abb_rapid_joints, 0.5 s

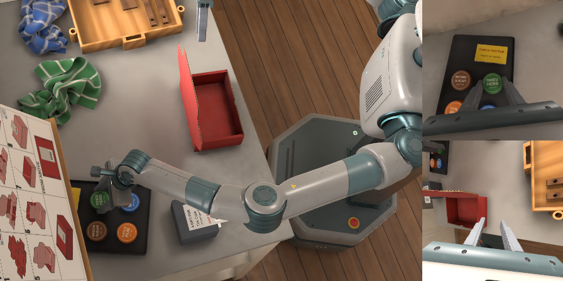R joints 96 39 -89 87 -64 78 -143, 652 -133 137, -9 46 -88, 16 -87 -47, 44. L joints 97 34 -112 56 -92 59 -137, 868 410 25, 38 13 -91, 31 -95 0, 55. Torso joints 582. Base. Camera 672 849 1616, -6 -39 -92, -99 -11 11
T_ROB_R: MoveAbsJ [95.9,38.8,-88.6,87.1,-63.5,77.8,-143.3], vmax, fine, tool0;
T_ROB_R: g_MoveTo 44.3;
T_ROB_L: MoveAbsJ [96.6,34.1,-112.4,55.9,-91.5,59.3,-136.8], vmax, fine, tool0;
T_ROB_L: g_MoveTo 55.3;
Set_torso [582.2];
Set_base [0.0,0.0,0.0];

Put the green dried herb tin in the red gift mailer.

T_ROB_R: MoveAbsJ [95.9,38.8,-88.6,87.3,-63.5,77.8,-143.2], vmax, fine, tool0;
T_ROB_L: MoveAbsJ [102.3,37.0,-112.3,63.4,-92.0,64.0,-133.5], vmax, fine, tool0;
T_ROB_L: g_MoveTo 42.1;
Set_base [-0.1,0.1,0.0];
